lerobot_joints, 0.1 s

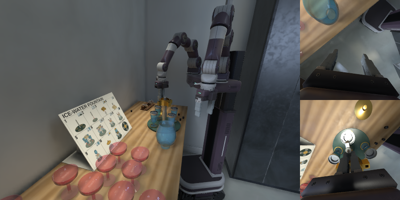R joints -35 31 33 81 0 35 -76, 409 51 216, 0 0 -100, -93 -36 0, 11. L joints 50 15 33 109 0 22 60, 268 435 242, 1 1 -100, -94 -34 -1, 73. Torso joints 846. Base. Camera 622 1030 507, -12 -95 -30, -99 12 1
{"right_j1.pos": -34.5, "right_j2.pos": 30.9, "right_j3.pos": 33.3, "right_j4.pos": 81.1, "right_j5.pos": -0.4, "right_j6.pos": 34.7, "right_j7.pos": -76.3, "right_grip.pos": 12, "left_j1.pos": 49.7, "left_j2.pos": 14.8, "left_j3.pos": 33.4, "left_j4.pos": 109.1, "left_j5.pos": -0.1, "left_j6.pos": 22.0, "left_j7.pos": 60.0, "left_grip.pos": 78, "t1.pos": 845.6, "forward.pos": 0.0, "left.pos": 0.0, "turn_left.pos": 0.0}

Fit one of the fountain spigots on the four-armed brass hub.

{"right_j1.pos": -34.5, "right_j2.pos": 31.3, "right_j3.pos": 33.3, "right_j4.pos": 80.9, "right_j5.pos": -0.3, "right_j6.pos": 34.6, "right_j7.pos": -76.4, "right_grip.pos": 1, "left_j1.pos": 49.7, "left_j2.pos": 14.8, "left_j3.pos": 33.4, "left_j4.pos": 109.1, "left_j5.pos": -0.2, "left_j6.pos": 22.1, "left_j7.pos": 60.1, "left_grip.pos": 78, "t1.pos": 845.4, "forward.pos": 0.0, "left.pos": -0.2, "turn_left.pos": 0.0}
